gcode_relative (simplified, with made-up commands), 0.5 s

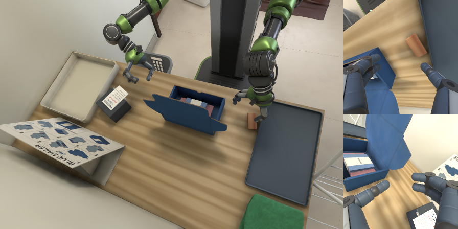R 516 -222 171, 76 58 -31, 64 -55 54, 42, tips 0 -30 129, 12 28 130, -12 29 130. L 477 214 97, 8 -23 -97, 47 87 -17, 86, tips 0 52 145, 12 -51 147, -12 -51 147. Base. Camera 850 205 884, -30 -31 -90, -38 90 -19

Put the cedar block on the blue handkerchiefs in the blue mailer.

T1 G91 G1 X0.0 Y0.0 Z0.0 A0.0 B0.0 C0.0 S41.9
T2 G91 G1 X2.1 Y18.0 Z-15.1 A6.0 B1.0 C-22.7 S86.6
